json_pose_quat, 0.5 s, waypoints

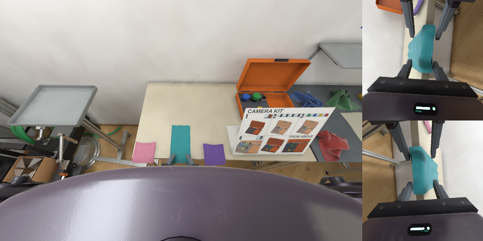R 271 -37 0, 85 40 -33, 36 -1 93, 55. L 273 46 0, 85 -42 -32, -35 0 -94, 55. Base. Head 0 60. Camera 118 0 727, 50 0 -87, 0 -100 0
{"right": {"position": [0.271, -0.037, 0.000], "rotation": [0.270, 0.492, 0.651, 0.511], "gripper": 0.055}, "left": {"position": [0.273, 0.046, 0.000], "rotation": [0.268, -0.481, 0.655, -0.517], "gripper": 0.055}, "base": [0.000, 0.000, 0.000], "head": [0.001, 1.051]}

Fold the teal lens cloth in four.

{"right": {"position": [0.267, -0.037, 0.004], "rotation": [0.271, 0.491, 0.651, 0.511], "gripper": 0.037}, "left": {"position": [0.269, 0.046, 0.004], "gripper": 0.036}, "base": [-0.001, 0.000, 0.000]}
